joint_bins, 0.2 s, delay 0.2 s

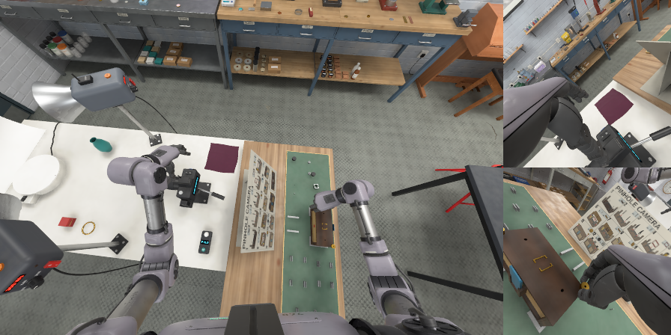R joints -7 28 98 65 -96 -96, 312 -328 115, 0 0 -100, -21 98 0, 9, tips 15 34 124, 21 58 125, 5 58 125, -12 42 56, -28 40 51. L joints 8 10 122 21 -94 -10, 481 270 319, 0 0 -100, -94 34 0, 96, tips 15 12 123, 26 -105 124, 5 -106 125, -16 -106 122, -40 -102 103. Torso joints 732. Base. Head -3 69. Camera 216 -3 939, 36 -2 -93, -5 -100 0

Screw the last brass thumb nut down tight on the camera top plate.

102 129 146 103 184 199 0 128 128 128 128 128 128 128 128 128 128 128 128 128 128 128 128 128 128 128 128 128 255 128 128 128 128 128 128 128 128 128 128 128 128 128 128 128 128 128 128 128 128 128
